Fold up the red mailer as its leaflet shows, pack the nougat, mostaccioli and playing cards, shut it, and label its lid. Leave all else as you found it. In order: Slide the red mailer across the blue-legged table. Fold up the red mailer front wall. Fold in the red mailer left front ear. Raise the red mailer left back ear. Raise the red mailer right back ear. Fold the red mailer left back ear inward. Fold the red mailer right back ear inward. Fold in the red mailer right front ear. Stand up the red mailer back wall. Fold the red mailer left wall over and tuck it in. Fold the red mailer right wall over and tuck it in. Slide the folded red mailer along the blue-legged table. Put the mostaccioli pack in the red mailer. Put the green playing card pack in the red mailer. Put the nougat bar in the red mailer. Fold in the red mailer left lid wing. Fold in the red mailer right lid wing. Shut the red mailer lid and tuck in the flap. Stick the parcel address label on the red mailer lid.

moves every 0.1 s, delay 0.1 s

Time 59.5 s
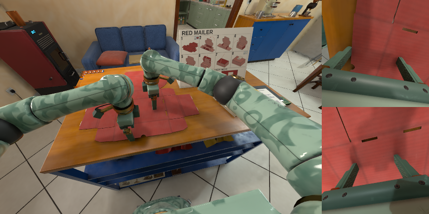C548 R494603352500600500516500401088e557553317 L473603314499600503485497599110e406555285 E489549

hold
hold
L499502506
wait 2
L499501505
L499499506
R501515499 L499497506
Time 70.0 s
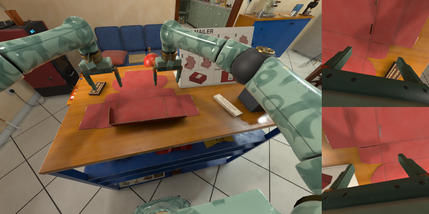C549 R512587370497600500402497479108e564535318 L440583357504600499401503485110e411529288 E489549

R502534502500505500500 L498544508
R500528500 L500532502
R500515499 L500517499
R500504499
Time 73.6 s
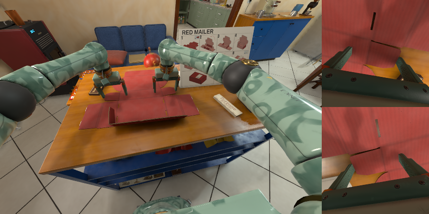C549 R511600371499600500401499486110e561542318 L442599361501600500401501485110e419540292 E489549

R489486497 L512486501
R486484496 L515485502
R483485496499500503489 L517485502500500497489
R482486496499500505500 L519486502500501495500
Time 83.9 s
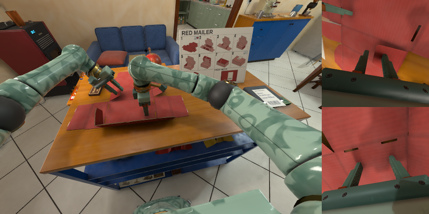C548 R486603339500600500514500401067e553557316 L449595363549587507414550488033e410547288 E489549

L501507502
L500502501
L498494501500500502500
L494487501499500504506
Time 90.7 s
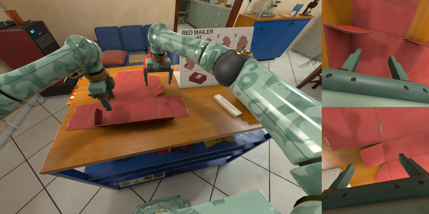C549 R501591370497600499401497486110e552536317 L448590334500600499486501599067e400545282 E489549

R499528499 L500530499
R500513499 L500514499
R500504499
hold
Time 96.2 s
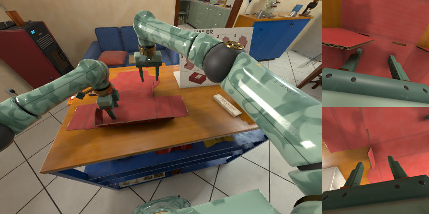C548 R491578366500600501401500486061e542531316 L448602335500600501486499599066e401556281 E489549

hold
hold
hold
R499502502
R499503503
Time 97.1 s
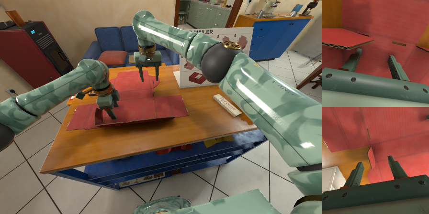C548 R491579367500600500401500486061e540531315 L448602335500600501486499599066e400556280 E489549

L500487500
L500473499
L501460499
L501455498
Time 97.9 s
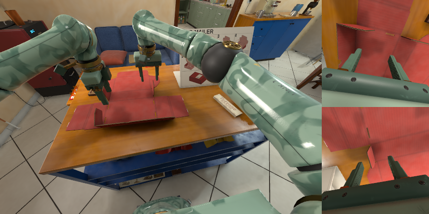C549 R491579366500600500401500486061e541531314 L448575334500600500486500599067e400537282 E489549

hold
hold
hold
hold
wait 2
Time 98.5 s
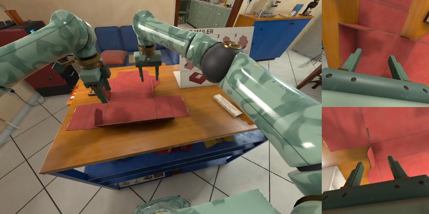C549 R491579366500600500401500486061e541531314 L448575334500600500486500599067e400536282 E489549

hold
R506499492500485500497 L513501501
R512497484500470500500 L525504502
R516497482500466500500 L524516502
R514497482499466500495 L514529501e509524505
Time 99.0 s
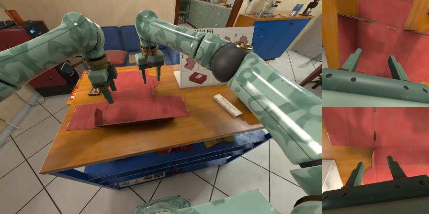C549 R494578362500600501409500458058e548532316 L455576334500600500486500599067e403536284 E489549

R512497481499465500500 L505541501e504534500
R513497481499465500497 L501548500
R514496481499465499500 L501541499
R514497481500465499497 L500529499
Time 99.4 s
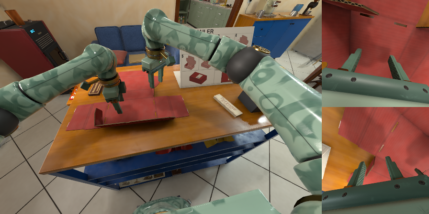C549 R500577354500600500443500418050e560534318 L458595335500600499486501599067e406549285 E489549

R514497481500465500500 L499515499
R514497480499466500496
R515499473499468499500
R515502463499472499496
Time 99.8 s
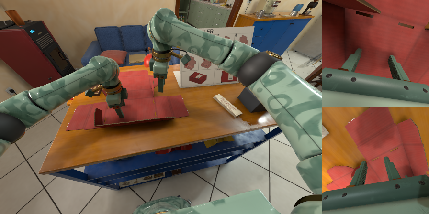C549 R506576346500600501491501400043e570537318 L458601335500600500486500599067e406554284 E489549

R514506452499482500500
R512509444499493500497e523506495
R511511442e518505496
R510513443e514503496
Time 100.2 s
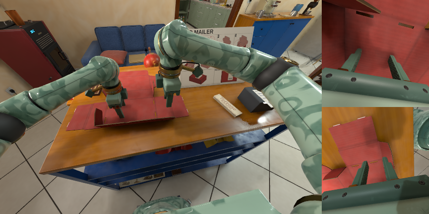C549 R512579324499600501514501401036e581540316 L458601335500600500486500599067e406554284 E489549

R509518453e510507497
R507522465e505514497
R504527480
R501528494499499500497
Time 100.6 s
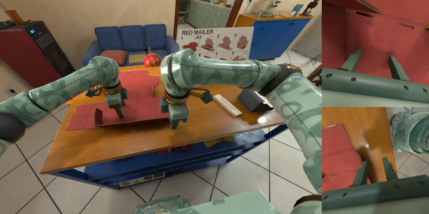C549 R515588306500600501514501401036e585544315 L458601335500600500486500599067e406554284 E489549

R500518498
R500505499
hold
hold
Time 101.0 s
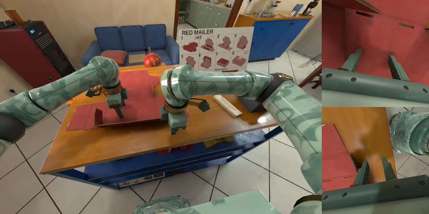C549 R515594305500600500515500401033e586550314 L458601335500600500486500599067e406554284 E489549

hold
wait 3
R500498499
hold
R501499498
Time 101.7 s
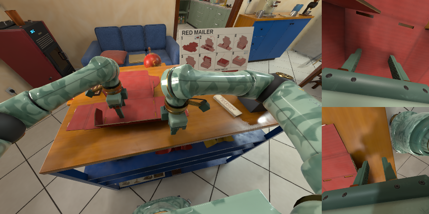C549 R515594305500600500515500401033e586550314 L458601335500600500486500599067e406554284 E489549

hold
hold
R500499500
L500505500
L500512499
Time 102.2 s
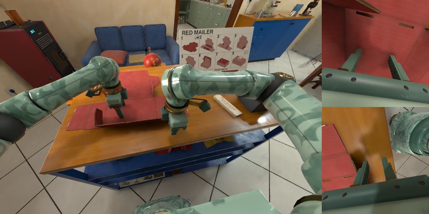C549 R515594305500600500515500401033e586550314 L458601335500600500486500599067e406554284 E489549

L500513499
L500516499
hold
L500515499
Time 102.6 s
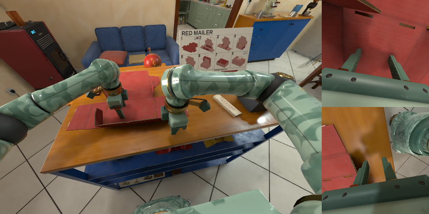C548 R515594306500600500515500401033e586550314 L457603336500600501486499599066e407556285 E489549

hold
hold
R499500513500501499512
R498500524500501499528
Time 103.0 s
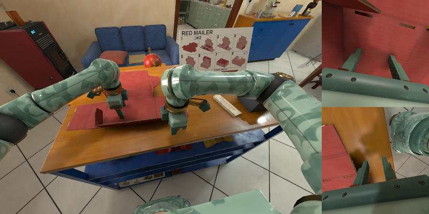C548 R515594306500600500515500401033e586550314 L457603336500600501486499599066e407556285 E489549

R499500525
R501501523500500500517
R498501520e498505500
R494500517500501500517e493505502
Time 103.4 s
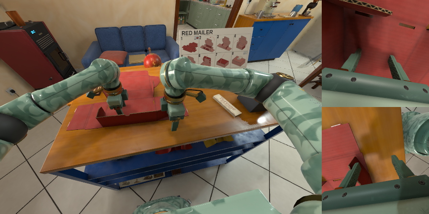C548 R515594316501600500514500401077e586550314 L457603336500600501486499599066e407556285 E489549

R488500514
R483500513501500500505
R478500511
R474500509
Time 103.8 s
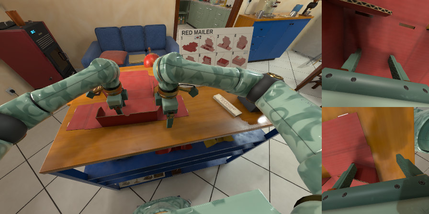C548 R509593321501600500514500401099e581551315 L457602336500600501486499599066e406555284 E489549

R472500505
R472500501500500501479
R471501499
R472501499500500500460
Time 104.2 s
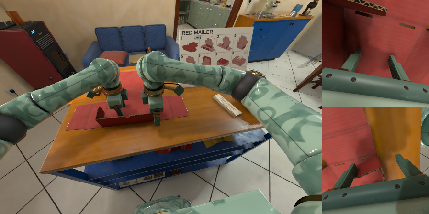C548 R497593323500600500513500401082e569550317 L457602336500600501486499599066e406555284 E489549

R477500499500500500472e477502499
R481500497500500501471
R486501496
R491501496500500500472
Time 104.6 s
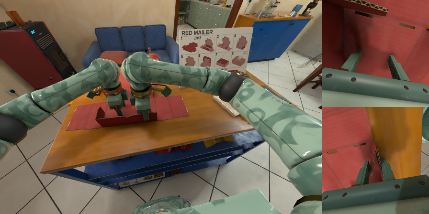C548 R488594321500600500513500401028e559551318 L457603336500600501486499599066e406556285 E489549

R494501499
R495501501
hold
R495500500499499501509
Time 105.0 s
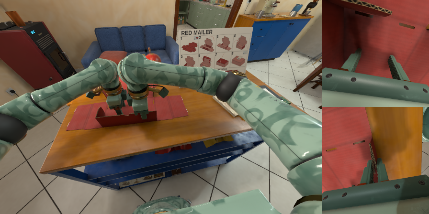C548 R486594321501600501513501401011e556550317 L457603336499600501486499599066e406556284 E489549

hold
hold
hold
R500500502499500500524
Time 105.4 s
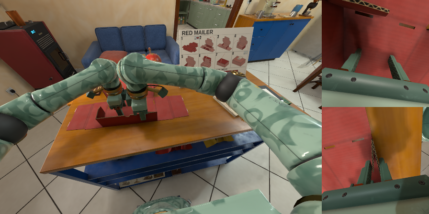C548 R485594321500600500514500401020e556551317 L458602336500600501486499599066e407556285 E489549

R502497501
R504493501500500500522
R507485504
R509477506
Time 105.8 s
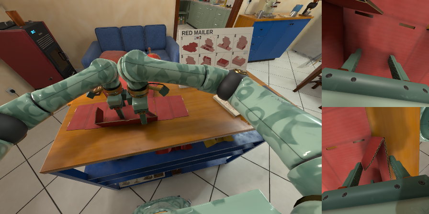C548 R487591321500600500514500401067e557549318 L457602336500600501486499599066e407556285 E489549

R507470508500500500497
R505466511500500500520
R505472524e500482501
R506482539499500499534e498493500
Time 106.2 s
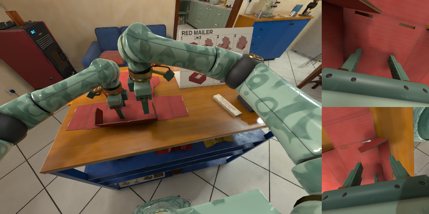C548 R490577325500600501514501401082e560539319 L457603336500600501486499599066e407556285 E489549

R506491546
R505496547500500500505
R503500548
R502504549501500500504
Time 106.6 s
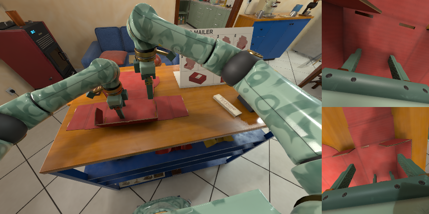C548 R492573344500600499514499401105e557537319 L457602336500600501486499599066e406556284 E489549

R501509548
R501514545
R501523535
R501532522
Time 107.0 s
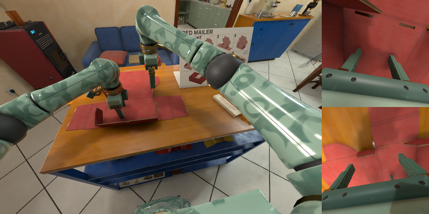C548 R494577364500600499514499401109e546538317 L457602336500600501486499599066e406556284 E489549

R500540512
R499543506
R499529503
hold
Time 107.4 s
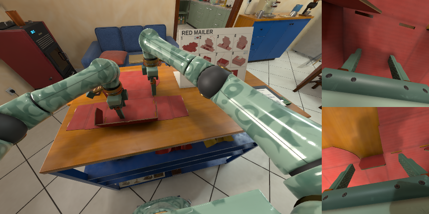C548 R494593368500600500514500401109e542545315 L457602335500600501486499599066e406555284 E489549

hold
R499502501
hold
hold
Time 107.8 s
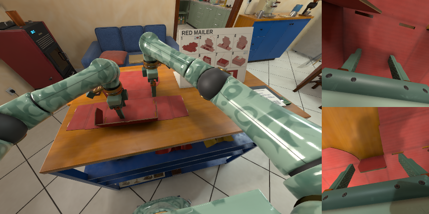C548 R494594368500600500514500401109e542547315 L457602336500600501486499599066e406556284 E489549

R500502502
R499503503
hold
hold
R500501502
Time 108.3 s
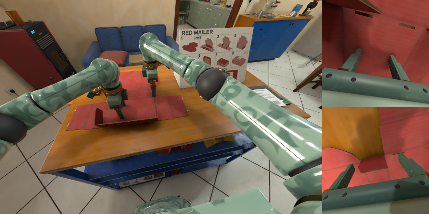C548 R493595368500600500514500401109e541547315 L457602336500600501486499599066e407556284 E489549

hold
R500501501
R500501497
R501501493
R501500493
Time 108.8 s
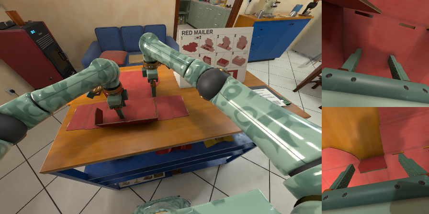C548 R494594368500600500514500401109e543547315 L457602336500600501486499599066e407556284 E489549

R501498494
R500495494498500500500
R501494495
R501494495498500500500
